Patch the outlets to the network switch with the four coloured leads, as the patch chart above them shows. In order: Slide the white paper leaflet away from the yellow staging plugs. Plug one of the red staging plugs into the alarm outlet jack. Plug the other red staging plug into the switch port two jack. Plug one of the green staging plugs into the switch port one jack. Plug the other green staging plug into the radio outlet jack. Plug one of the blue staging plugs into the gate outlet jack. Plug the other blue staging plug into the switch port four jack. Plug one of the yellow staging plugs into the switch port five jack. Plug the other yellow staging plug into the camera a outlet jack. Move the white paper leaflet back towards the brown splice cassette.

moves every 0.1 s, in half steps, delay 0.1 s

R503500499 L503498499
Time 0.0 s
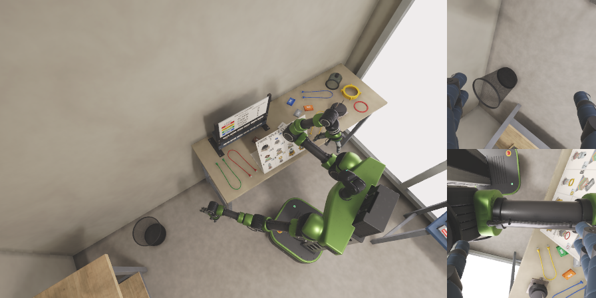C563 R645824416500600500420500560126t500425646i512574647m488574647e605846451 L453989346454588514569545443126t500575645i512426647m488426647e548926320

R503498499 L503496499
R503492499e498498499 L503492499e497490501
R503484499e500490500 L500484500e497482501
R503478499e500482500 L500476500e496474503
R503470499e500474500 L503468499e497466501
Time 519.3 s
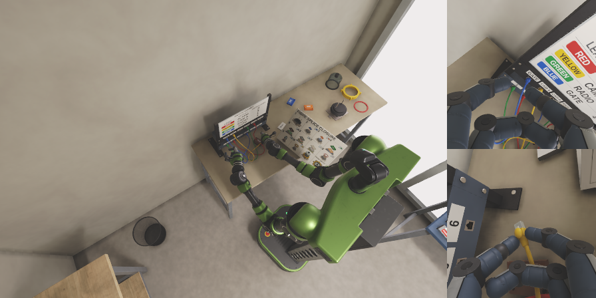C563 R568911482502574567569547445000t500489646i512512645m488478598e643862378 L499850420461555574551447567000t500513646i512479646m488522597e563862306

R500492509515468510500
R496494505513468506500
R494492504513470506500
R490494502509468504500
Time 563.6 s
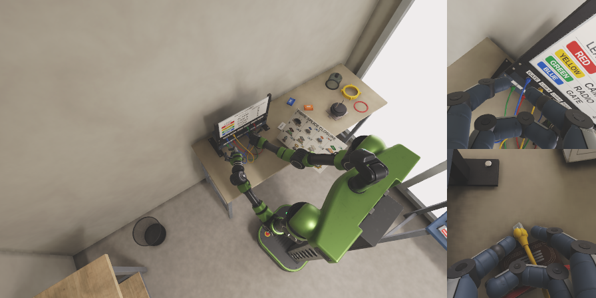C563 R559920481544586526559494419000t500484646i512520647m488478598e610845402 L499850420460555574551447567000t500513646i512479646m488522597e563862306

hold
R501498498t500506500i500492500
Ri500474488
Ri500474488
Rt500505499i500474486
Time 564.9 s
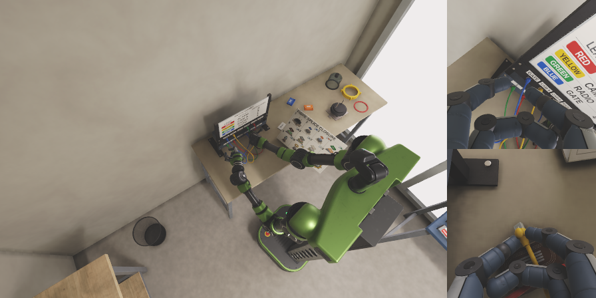C563 R559920481544586526559494419000t500491646i512513645m488478598e610845402 L499850420460555574551447567000t500513646i512479646m488522597e563862306

R504488500
R506480501
R508474502
R508470502
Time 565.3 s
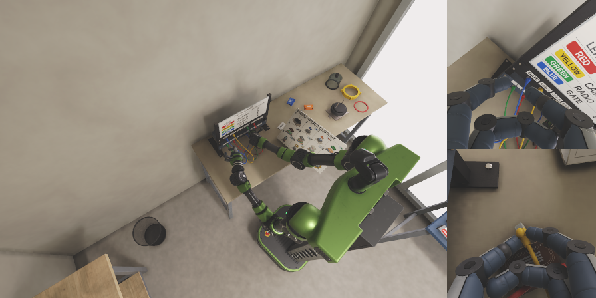C563 R559918481544586526559494419000t500492646i512514645m488478598e611845402 L499850420461555574551447567000t500513646i512479646m488522597e563862306

R509468500
R506472501
R504480500
R503488499500502500500
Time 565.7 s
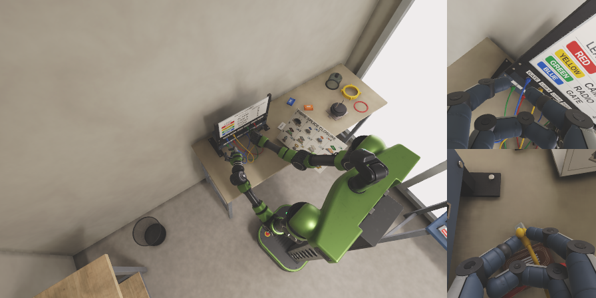C563 R560913482544586526559494420000t500492646i512514645m488478598e613847401 L499850420460555574551447567000t500513646i512479646m488522597e563862306

hold
hold
hold
R503498499503500504500
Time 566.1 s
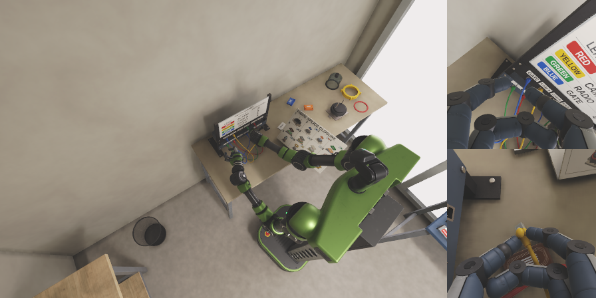C563 R560912482545586526558494419000t500492646i512514645m488478598e613847401 L499850420461555574551447567000t500513646i512479646m488522597e563862306

R504498500507498508500
R507498499514494511500
R509496500520492514500
R512494499524488518500
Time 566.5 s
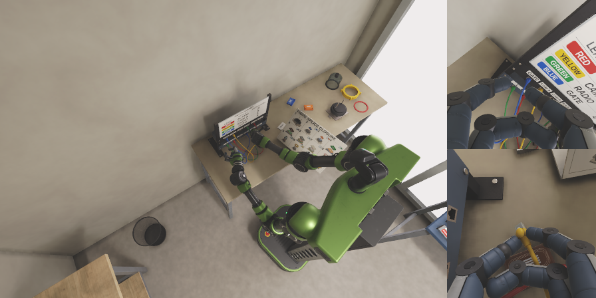C563 R561912482540586531560501420000t500492646i512514645m488478598e615849399 L499850420461555574551447567000t500513646i512479646m488522597e563862306

R512494499526486519500
R514494498527484518500
R513494500528482516500
R515494501528480516500
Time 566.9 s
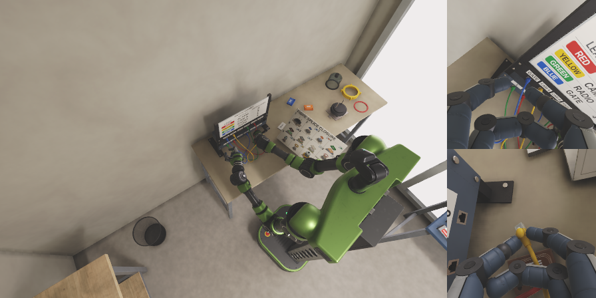C563 R562911483527583548566520427000t500492646i512514645m488478598e625856391 L499850420461555574551447567000t500513646i512479646m488522597e563862306

R515496501528480516500
R517494502526478515500
R517494502525476512500
R516494503523474511500
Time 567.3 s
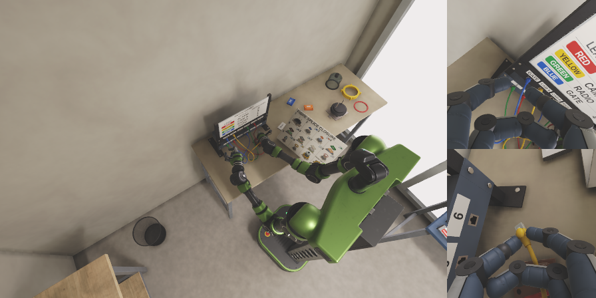C563 R564910484513576564572537441000t500492646i512514645m488478598e635860384 L499850420461555574551447567000t500513646i512479646m488522597e563862306

R514494502523472511500
R508492502520470510500
R502492501519468507500
R496494500515466505500
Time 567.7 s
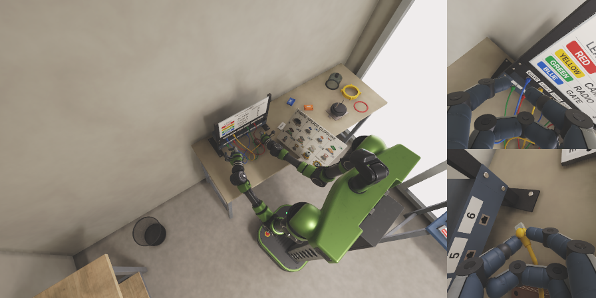C563 R566909484496567574578549460000t500492646i512514645m488478598e643862379 L499850420461555574551447567000t500513646i512479646m488522597e563862306

R492496498513464504500
R489496499512464503500
R487496498508464502500
R487496498505464498500
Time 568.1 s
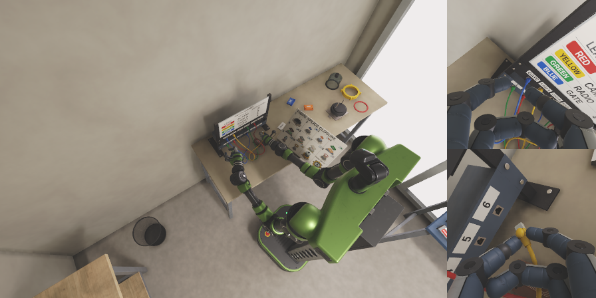C563 R564908485478560577583553482000t500492646i512514645m488478598e647863377 L499850420461555574551447567000t500513646i512479646m488522597e563862306

R487496496504462495500
R486496498503462495500
R487496498501464494500
R487496500497464492500
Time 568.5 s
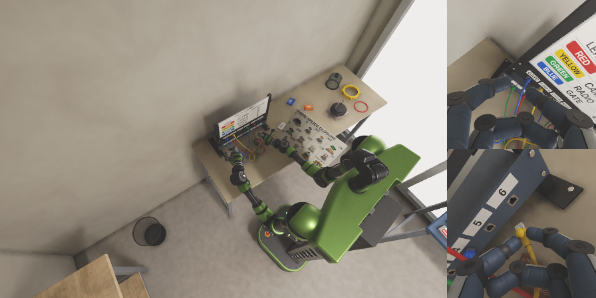C563 R560908484462559571586551502000t500492646i512514645m488478598e648863378 L499850420460555574551447567000t500513646i512479646m488522597e563862306

R487496500498466490500
R484496501498468490500
R483496503497472492500
R478496505498476495500
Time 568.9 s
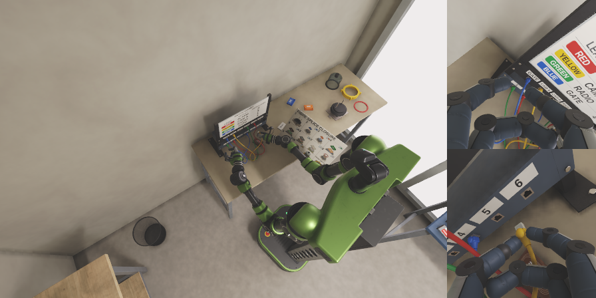C563 R557908484452563562586546520000t500492646i512514645m488478598e646862382 L499850420460555574551447567000t500513646i512479646m488522597e563862306

R475498506499480497500
R473496505500482500500
R475496506500484500500
R480498504500488500500
